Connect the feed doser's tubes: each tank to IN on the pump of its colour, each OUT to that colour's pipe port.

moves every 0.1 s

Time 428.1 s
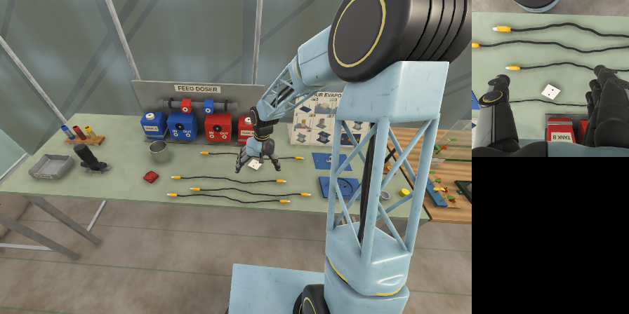C548 R523678393500600500400500509152t500408676i530590678m500590678r470590678e547523320 E506548

hold
B500500504
B500500515
B500500530
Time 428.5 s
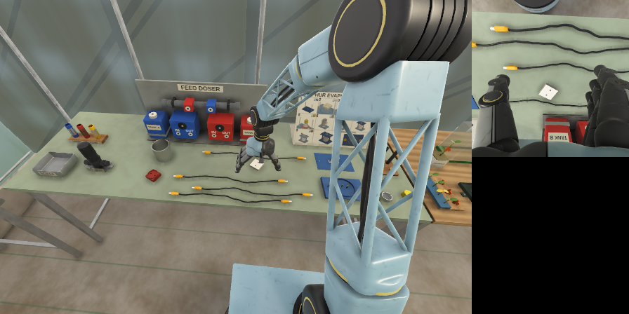C548 R523678393500600500400500509152t500408676i530590678m500590678r470590678e548523320 E505548

R498500499 B500500544
B500500556
R499500500 B500500565
R499499500 B500500571
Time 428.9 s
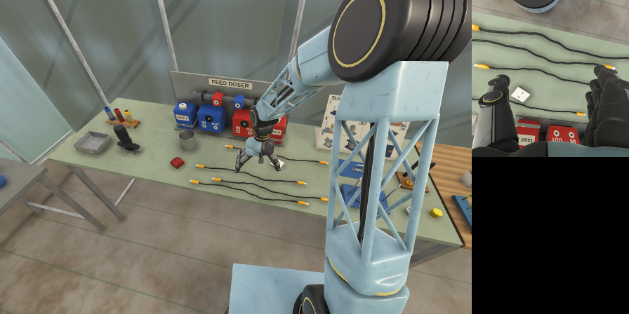C548 R522678393500600500400500509152t500408676i530590678m500590678r470590678e549523320 E506548

B500500572
B500500570
B500500564
B500500556
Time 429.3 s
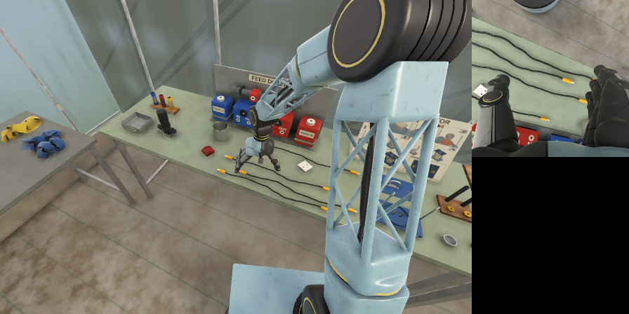C548 R522678393500600500400500509152t500408676i530590678m500590678r470590678e549523320 E506548

R501500500 B500500544
B500500530
R502500500 B500500514
R502500500 B500500504
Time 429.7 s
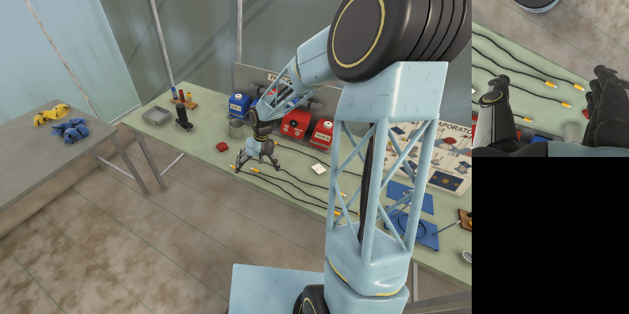C548 R523678393500600500400500509152t500408676i530590678m500590678r470590678e547523320 E506548

B500500501
B500500503
R500500500 B500500505
B500500507
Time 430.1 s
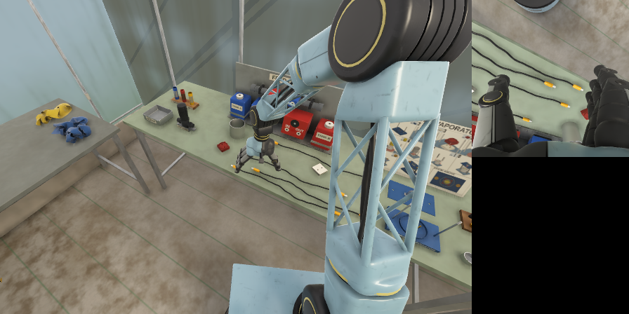C548 R523678393500600500400500509152t500408676i530590678m500590678r470590678e548523320 E506548

B500500508
B500500510
B500500511
B500500513
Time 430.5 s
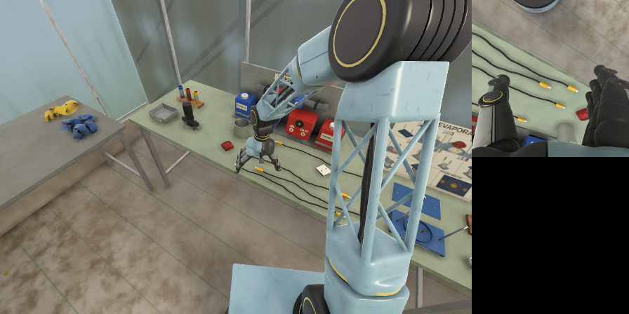C548 R523678393500600500400500509152t500408676i530590678m500590678r470590678e548523320 E506548

B500500513
B500500515
B500500516
B500500517
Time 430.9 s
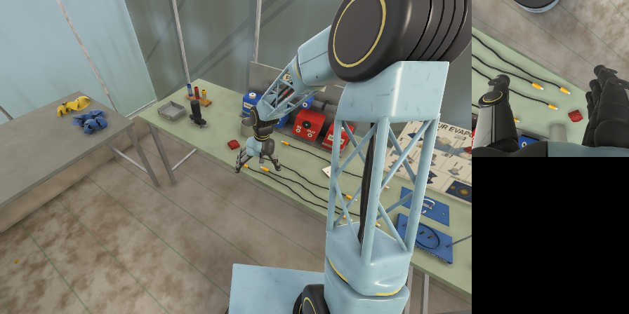C548 R523678393500600500400500509152t500408676i530590678m500590678r470590678e547523320 E506548

B500500517
B500500517
B500500518
B500500519
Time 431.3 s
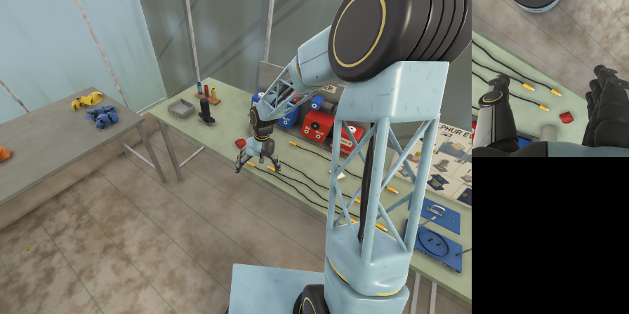C548 R523678393500600500400500509152t500408676i530590678m500590678r470590678e548523320 E506548

B500500519
B500500519
B500500519
B500500519
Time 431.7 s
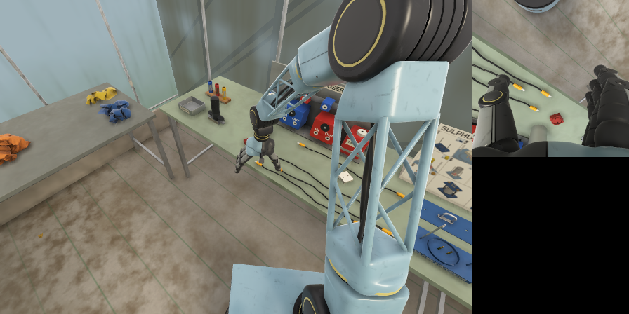C548 R523678393500600500400500509152t500408676i530590678m500590678r470590678e548523320 E506548

B500500518
B500500517
B500500516
B500500516
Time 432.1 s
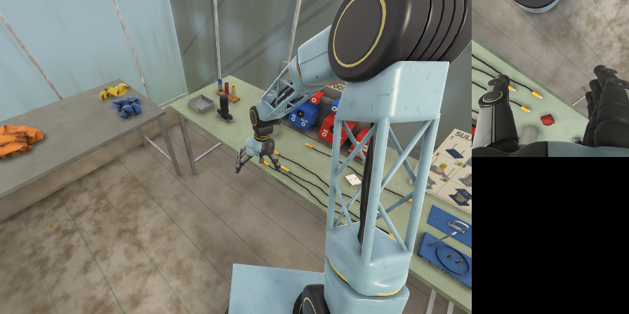C548 R523678393500600500400500509152t500408676i530590678m500590678r470590678e548523320 E506548

B500500515
B500500514
B500500513
B500500512
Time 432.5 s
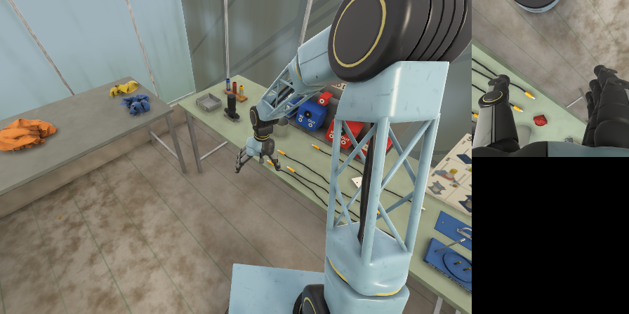C548 R523678393500600500400500509152t500408676i530590678m500590678r470590678e548523320 E506548

B500500510
B500500509
B500500507
B500500506
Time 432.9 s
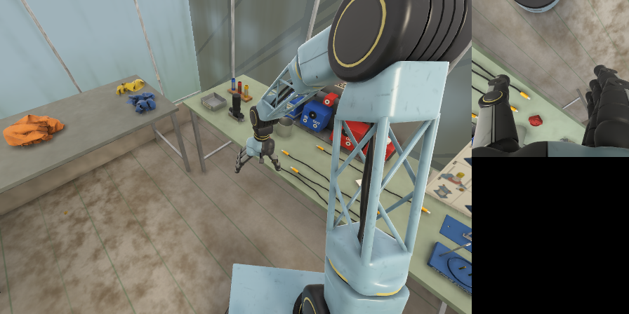C548 R523678393500600500400500509152t500408676i530590678m500590678r470590678e547523320 E506548

B500500504
hold
hold
hold
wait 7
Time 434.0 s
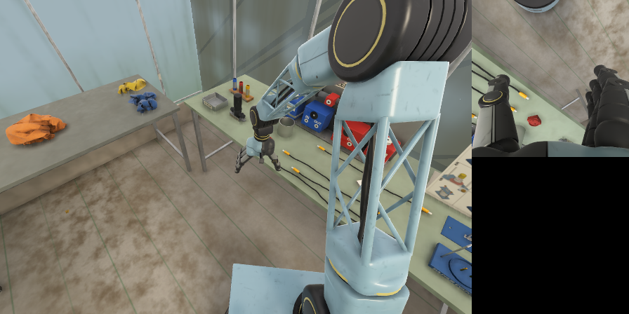C548 R523678393500600500400500509152t500408676i530590678m500590678r470590678e547523320 E506548

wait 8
E496499
E476494
E445486
E415479
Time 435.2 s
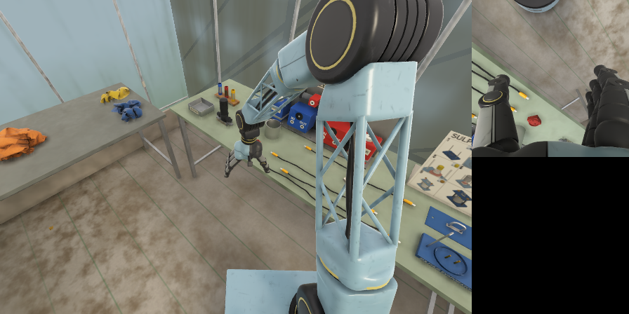C547 R503679395500600500400500498152t500408676i530590678m500590678r470590678e536524325 E499546

E400475
E408477
E436484
hold
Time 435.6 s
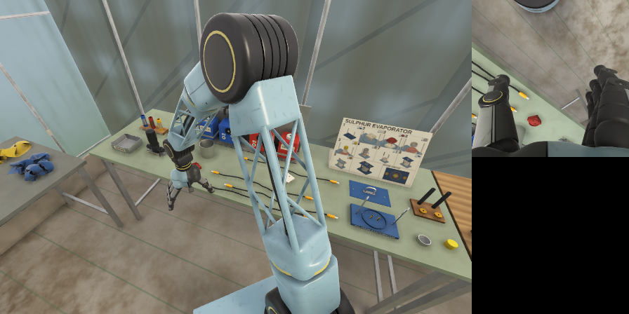C542 R446681385500600500407500463152t500408676i530590678m500590678r470590678e501525331 E479541

hold
hold
hold
hold
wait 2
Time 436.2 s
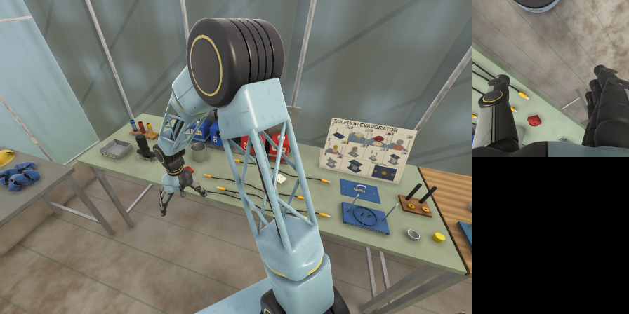C541 R441681384500600500408500460152t500408676i530590678m500590678r470590678e498526331 E477541

B507500507
B521500520
B538501535
R498502501 B550502546
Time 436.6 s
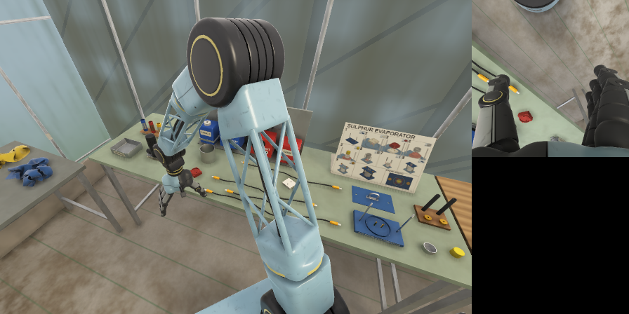C541 R441681384500600500408500460152t500408676i530590678m500590678r470590678e500526330 E477541

R498501500 B557503553
B558503553
B553502548
B543502539
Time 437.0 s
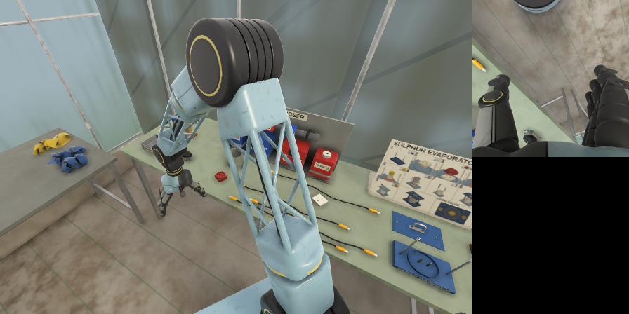C541 R441681384500600500408500460152t500408676i530590678m500590678r470590678e500526329 E477541

B529501527
hold
R503499500
hold
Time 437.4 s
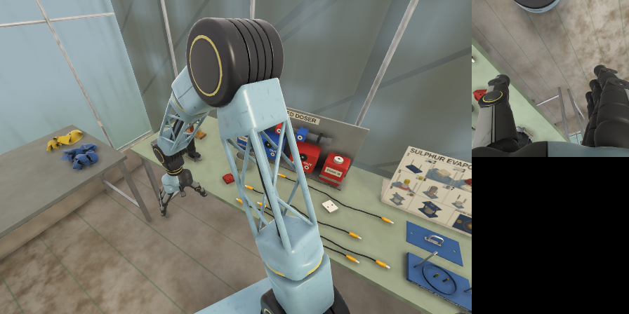C541 R441681384500600500408500460152t500408676i530590678m500590678r470590678e497526332 E477541

hold
hold
hold
hold
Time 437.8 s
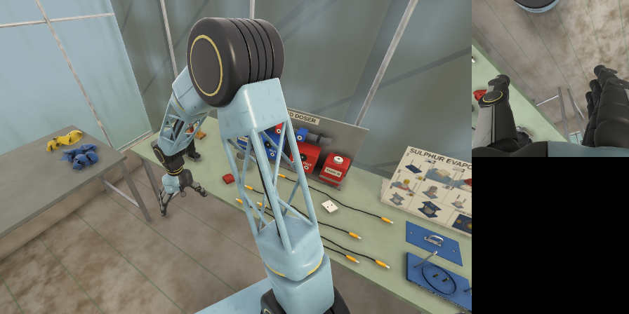C541 R441681384500600500408500460152t500408676i530590678m500590678r470590678e498526332 E477541

Ri500503499r500503499
Ri500512494r500512494
Ri500520490r500520490
Ri500528483r500528483
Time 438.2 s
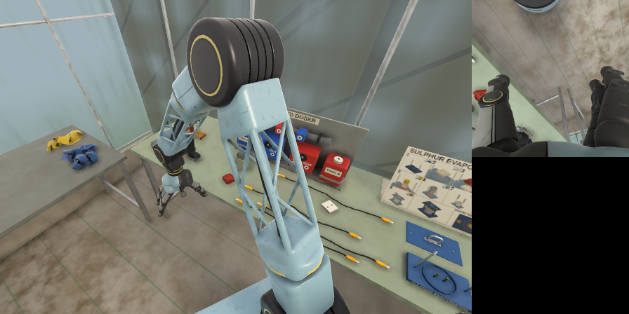C541 R441681384500600500408500460152t500408676i530605671m500590678r470605671e498526332 E477541

Ri500522485r500522485
Ri500513490r500513490
Ri500507494r500507494
hold
hold
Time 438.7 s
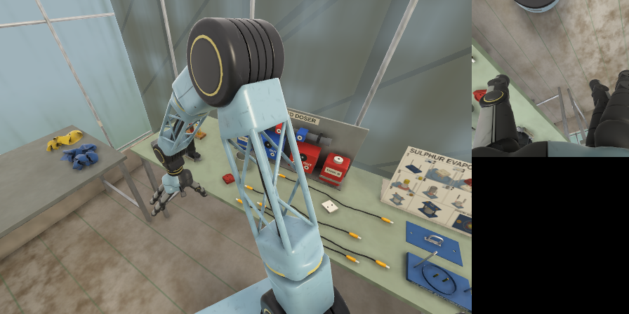C541 R441681384500600500408500460152t500407676i530624658m500590678r470624658e498526331 E477541

R503500502t500504500i500501499m500496500
R508500504t500507500m500493500
R514500507t500510500m500490500
R519499510t500511500m500490500
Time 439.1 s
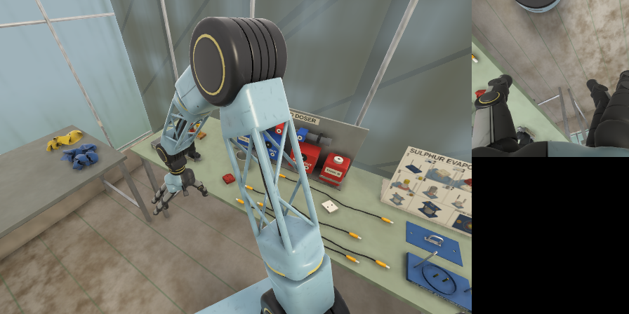C541 R444681385500600500408500460145t500414676i530625657m500583679r470625657e499525332 E477541

R525499513t500510499m500490499
R530500515t500508499m500490499
R533500517t500506500m500489500
R535499518500501500500t500506500m500489500
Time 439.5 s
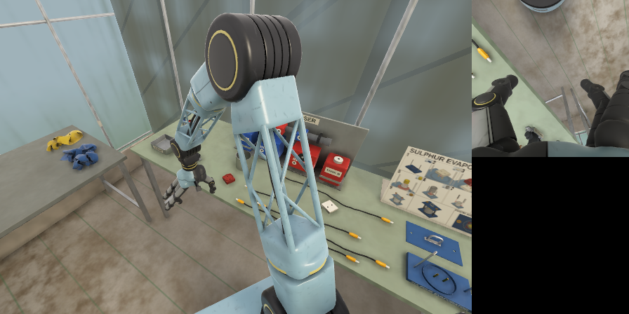C541 R455681391500600500408500460122t500425676i530625657m500570678r470625657e505525334 E477541

R536499518t500507500m500489500
R536500518t500508500m500489500
R535500518t500508499m500489500
R535500519t500508499m500488500
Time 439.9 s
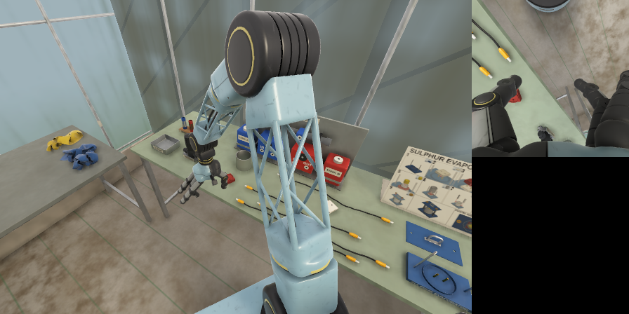C541 R470681399500600500408500461101t500432676i530625657m500557678r470625657e512524336 E477541

R536499519t500508500m500488497
R536499518500501500500t500509500m500488492
R536500518t500509500m500488487
R536500518t500510500m500489485
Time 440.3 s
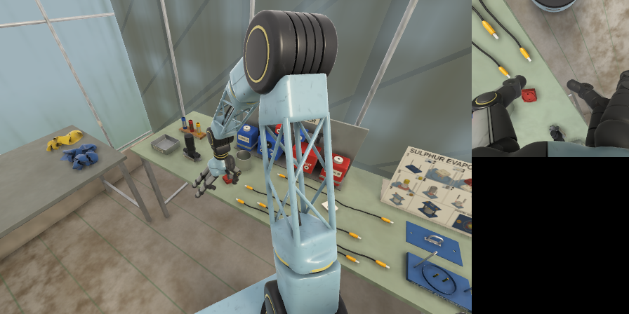C541 R483680405499600500408499462079t500440676i530625657m500543673r470625657e519524338 E477541

R536500519t500509500m500490490
R536499519500501500500t500510496m500491495
R535499519t500511491m500491499
R535499518t500511486m500494499
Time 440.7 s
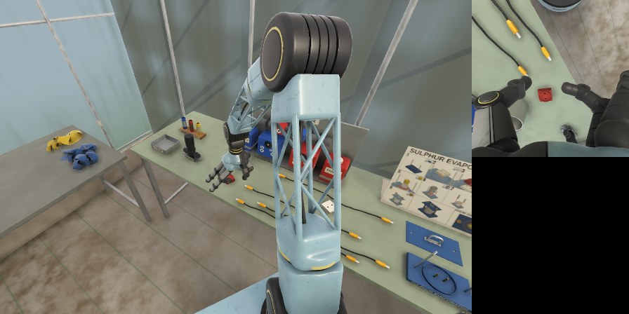C541 R499680414499600499407499463052t500454673i530625657m500529661r470625657e526526341 E477541

R535499518500500500500t500511485
R536500518t500510490
R536500518t500509495m500499500
R536500519500501500500t500507499
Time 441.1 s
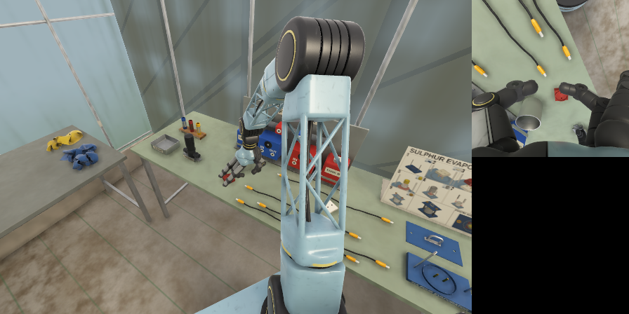C541 R514680422499600499407499462035t500467658i530625657m500526660r470625657e533527344 E477541

R536499518t500506500
R536499518t500498501i500499501m500495498r500499501e513506507
R535500518t500502500i500499500m500499500r500500499e513506508
R535500519t500502500i500500499m500501500e515507508
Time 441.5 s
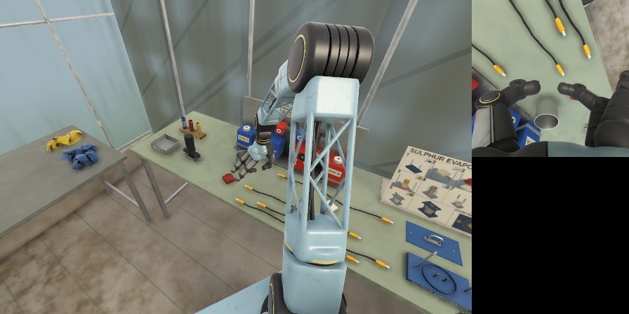C541 R528680429498600499407498463029t500470658i530624658m500523659r470624658e540530348 E477541

R536500518500501500500i500501499r500501499e516507509
R536500518e516508508
R536500518e516508509
R535500518e516509509
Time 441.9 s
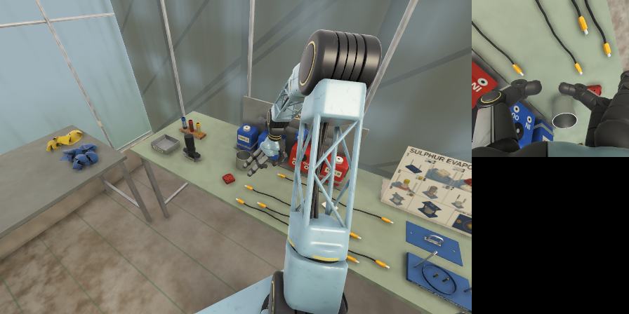C541 R543680437498600499407498464029t500473658i530625656m500525660r470625656e547533352 E477541

R535501518e516510510
R535503518e517512510
R535505518501501500500e516513511
R534507518e516514512
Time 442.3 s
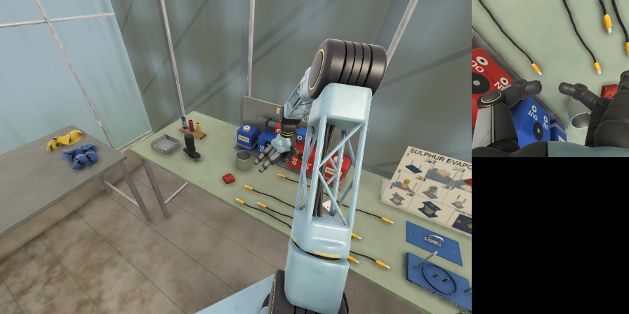C541 R557681444498600499407498464029t500473658i530625656m500525660r470625657e554538356 E477541

R529511515e514515513
R523515511500500500500e512515513
R515517508
R508516505
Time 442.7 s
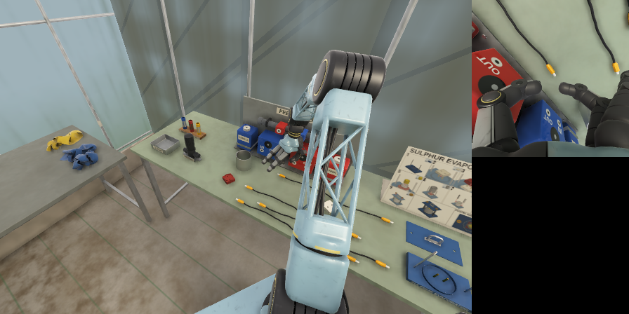C541 R567686450497600499406497465029t500473658i530625656m500525660r470625657e559544361 E477541

R503512501
R501505500
hold
hold
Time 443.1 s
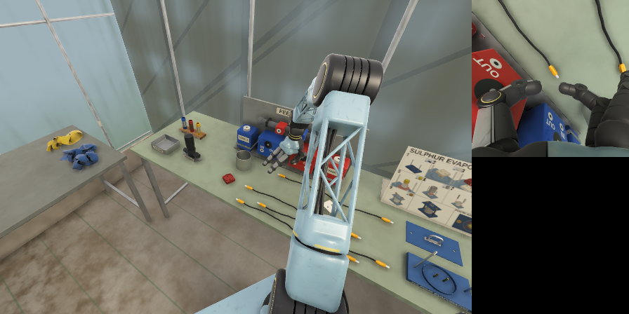C541 R568689450498600499406497465029t500473658i530625656m500525660r470625657e560546363 E477541

R500502499
R501511498
R503522496500499500500
R504532495500498500500
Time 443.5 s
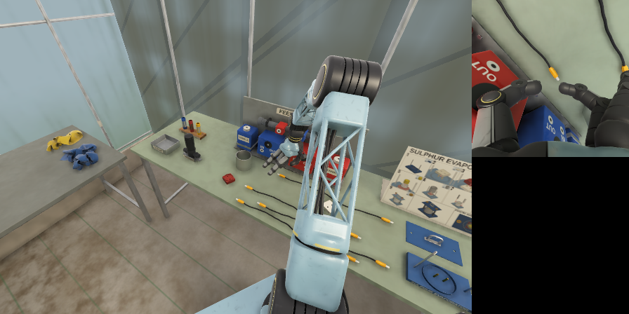C541 R568694449498600499407497464029t500473658i530625656m500525660r470625657e560548364 E477541

R504535496
R503535497
R502533498
R501528498500499500500
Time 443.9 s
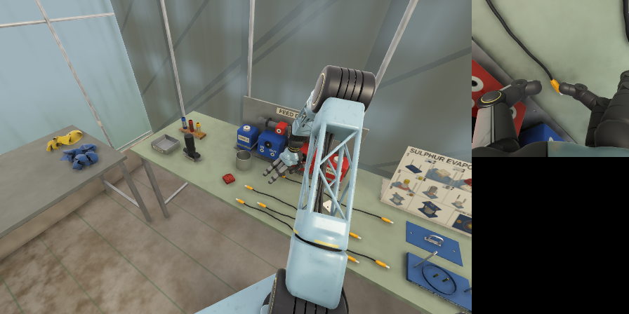C541 R570708448498600499407497463029t500473658i530625656m500525660r470625657e563555370 E477541

R500522499
R499515500
R500509500501500500500
R500504500
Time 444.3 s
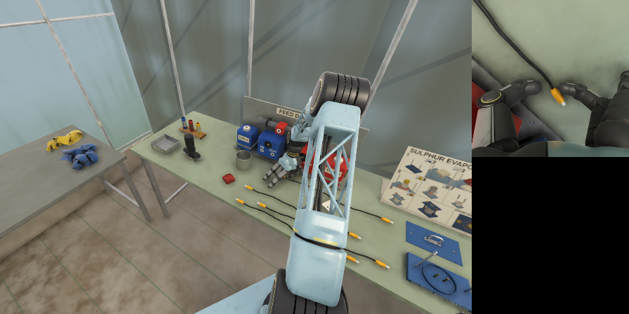C541 R570715448498600499407497462029t500473657i530625656m500525660r470625657e564559372 E477541

hold
hold
R498502500t500502501m500497500
Rt500504501m500496500
Rm500496501
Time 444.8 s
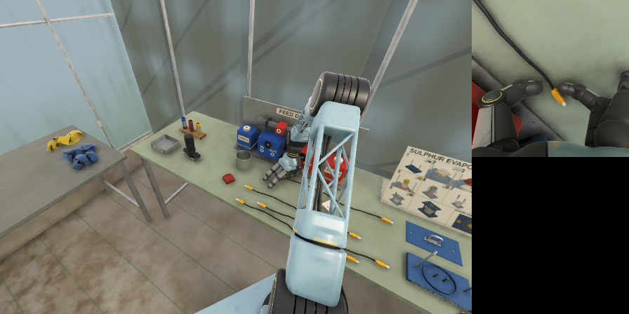C541 R570715448498600500407498462024t500475657i530625656m500522660r470625657e563559373 E477541

R498502500m500496501
Rt500503501m500495500
Rm500495500
Rt500503501m500495500
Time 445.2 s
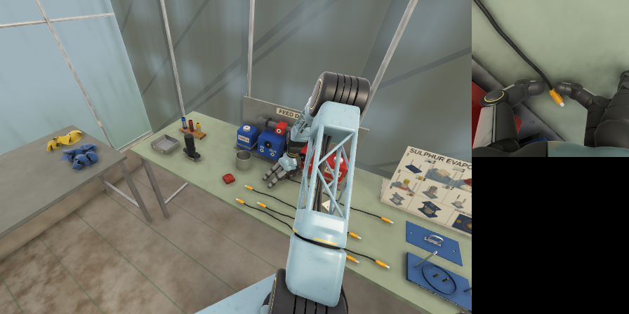C541 R570715448498600500407498462016t500478657i530625656m500517660r470625657e563559373 E477541

Rt500503500m500495500
Rt500503500m500495500
R499501499t500504500m500495500
R499497499m500495500
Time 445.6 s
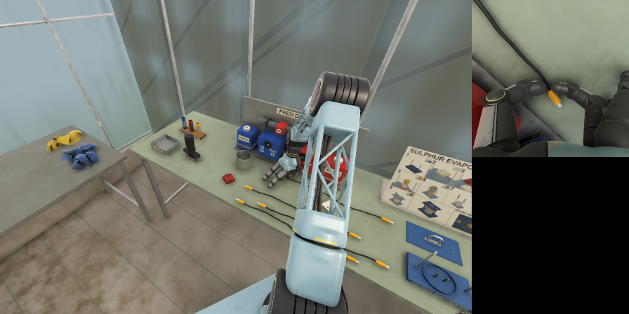C541 R569715448498600500407498462007t500481657i530625656m500512660r470625657e563559373 E477541

R499493499t500504501m500495500
R499487500t500504500m500495500
R500482500t500505500m500495500
R500479500t500505500m500495500
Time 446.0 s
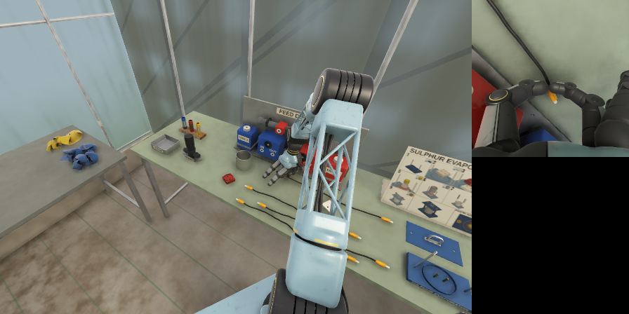C541 R569709448498600500407498462000t500485658i530625656m500507661r470625657e563556370 E477541

R500479500t500505500m500495500
R500481500t500505499
R500483500t500505497i500499501m500492495r500499501
R500490499t500514490i500494505m500478484r500494505
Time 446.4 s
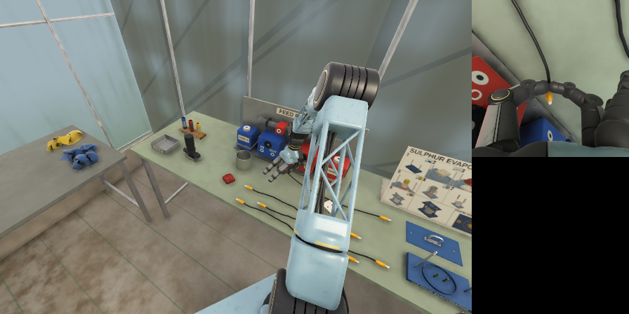C541 R569702448498600500407498462000t500486660i530625657m500507662r470625657e563552367 E477541

Rt500522484i500493506m500467472r500493506
Rt500524481i500493506m500464467r500493506
Rt500524481i500492506r500492506
Rt500525481i500492506m500463467r500492506
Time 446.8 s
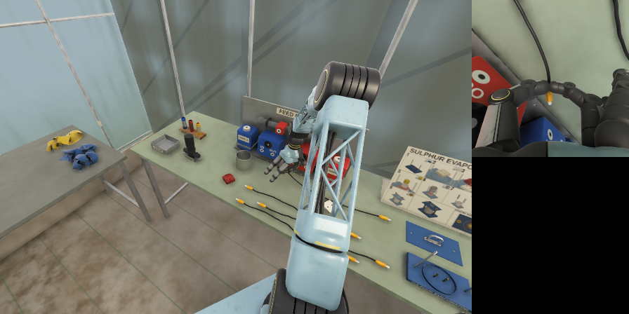C541 R569702448498600499407497462000t500487660i530615664m500507662r470615665e563551367 E477541

Ri500492506r500492506
R500498500i500492505r500492505
R501491500i500492505m500463466r500492505
R501484498500502500500t500525480i500492505r500493504
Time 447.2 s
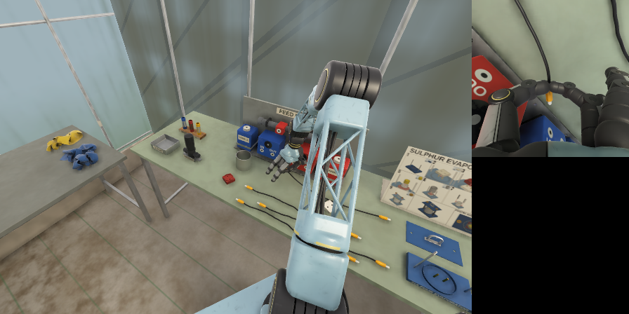C541 R570699448498600499407498463000t500487660i530606671m500507663r470606671e563550366 E477541

R504481493501508500500i500492505r500493504
R507485488502516500500i500493504r500494503e492484487
R512493484502524500500i500496502r500495503
R513502480502528500500r500496502
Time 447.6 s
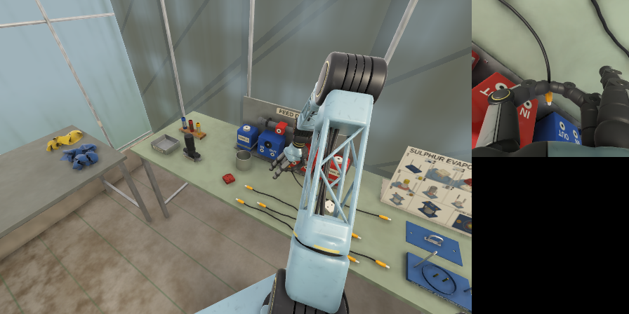C541 R573695443498600503401498487000t500487660i530599675m500507663r470599675e560544361 E477541

R515506479503531500500i500499500r500497501
R515507478504532499500i500498500
R515507478503532498500i500498501r500498500
R515508481503530498500i500497501r500498501
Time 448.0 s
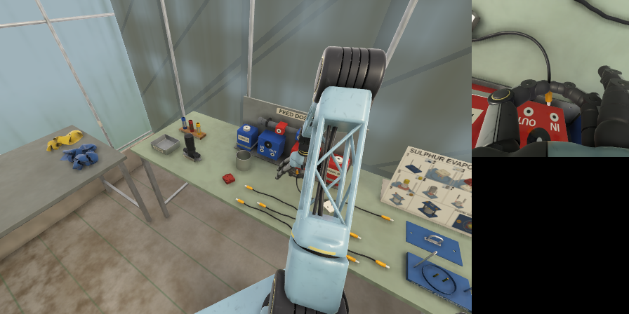C541 R579698434502600508405499532000t500487660i530597675m500507663r470596676e557541358 E477541

R518506493502526498500
R521504505502521498500
R519503514500513499500
R515502517500505499500
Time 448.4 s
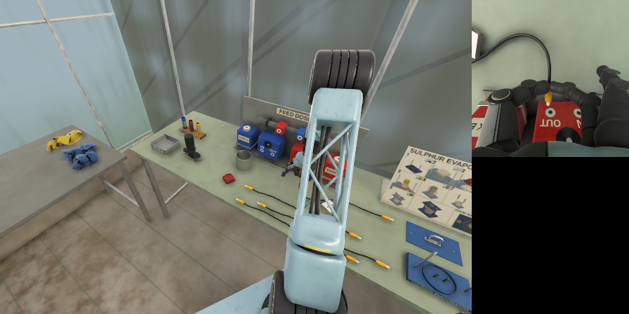C541 R587700436505600508417500555000t500487660i530594676m500507663r470595676e554542360 E477541

R509500512
hold
hold
hold
